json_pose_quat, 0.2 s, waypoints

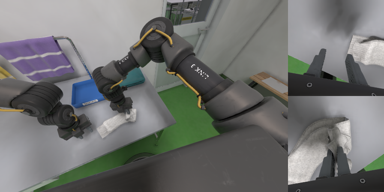R 424 6 865, -9 -19 -98, -24 -95 20, 7. L 351 233 885, 0 0 -100, 43 -90 0, 42. Base. Head -15 52. Camera 123 -19 1398, 59 -16 -79, -26 -97 0
{"right": {"position": [0.424, 0.006, 0.865], "rotation": [0.098, 0.987, -0.124, -0.032], "gripper": 0.007}, "left": {"position": [0.351, 0.233, 0.885], "rotation": [0.000, -0.975, -0.221, 0.001], "gripper": 0.042}, "base": [0.000, 0.000, 0.000], "head": [-0.261, 0.908]}

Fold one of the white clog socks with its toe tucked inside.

{"right": {"position": [0.429, 0.020, 0.849], "rotation": [0.111, 0.987, -0.115, -0.033]}}
